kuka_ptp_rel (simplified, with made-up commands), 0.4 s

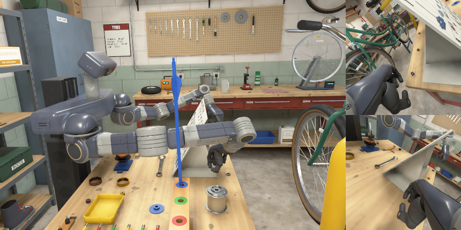R joints 16 101 -104 32 145 -105 -82, 544 -125 936, -24 -8 -97, -32 95 0, 4, tips 18 33 106, 18 61 108, 7 44 74, -10 40 66, -21 39 60. L joints 55 85 -53 43 97 -95 -61, 572 421 939, 1 -8 -100, -62 78 -7, 12, tips 17 -28 106, 17 -66 108, 7 -44 74, -10 -40 66, -22 -39 59. Torso joints 445. Base. Camera 522 -990 1393, -13 96 -26, 99 13 -3

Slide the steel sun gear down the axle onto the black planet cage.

R: PTP_REL {A1 0.04, A2 0.03, A3 0.01, A4 0.09, A5 0.01, A6 0.03, A7 0.03}
R: GRIP(4.7)
L: PTP_REL {A1 -6.51, A2 0.42, A3 -0.33, A4 -11.19, A5 0.31, A6 -1.16, A7 8.75}
L: GRIP(12.7)
